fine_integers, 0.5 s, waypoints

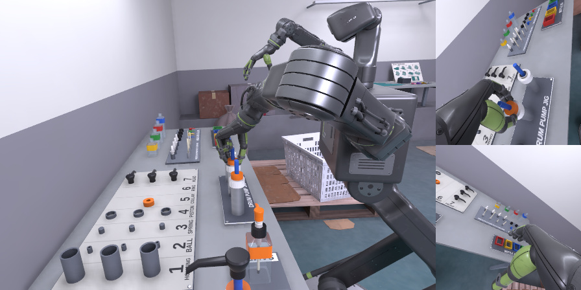R 328 -345 334, 0 0 -100, 100 0 0, 96, tips 15 -12 123, 21 106 124, 4 106 125, -13 107 122, -28 104 102. L 387 108 123, 1 2 -100, -88 48 0, 27, tips 15 -27 124, 24 -68 125, 7 -68 125, -10 -43 56, -22 -42 50. Base. Camera 281 833 413, 20 -93 -31, -98 -19 -4
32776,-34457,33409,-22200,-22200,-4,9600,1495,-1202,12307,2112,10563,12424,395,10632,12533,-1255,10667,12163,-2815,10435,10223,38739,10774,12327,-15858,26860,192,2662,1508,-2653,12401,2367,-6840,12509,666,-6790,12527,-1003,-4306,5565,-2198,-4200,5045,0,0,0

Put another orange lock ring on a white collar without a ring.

32772,-34440,33414,-22202,-22205,2,9600,1492,-1201,12307,2113,10562,12425,394,10631,12533,-1256,10666,12164,-2816,10434,10224,38738,10897,13218,-15949,27049,419,3572,1524,-2180,12414,2395,-7297,12539,669,-7235,12537,-1016,-4333,5555,-2160,-4201,5038,-4,-5,-9
